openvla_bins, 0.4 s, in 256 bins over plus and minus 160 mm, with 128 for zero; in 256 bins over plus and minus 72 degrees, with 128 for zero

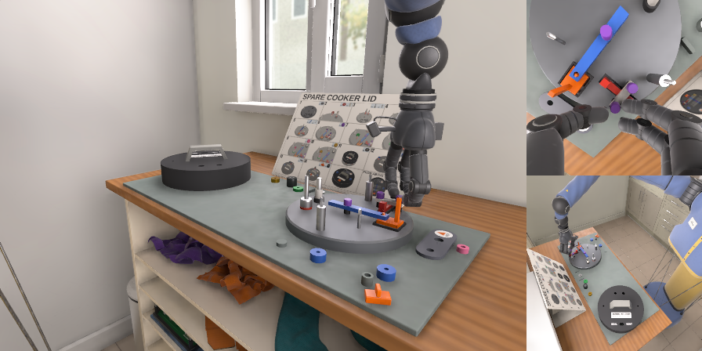R 278 48 641, 1 95 30, 10 -30 95, 16, tips 0 -20 158, 15 20 160, -15 17 159. Base. Camera 278, -1 -96 -27

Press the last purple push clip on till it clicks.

128 123 127 128 128 128 26 128 128 128 128 128 128 128 129 128 128 128 128
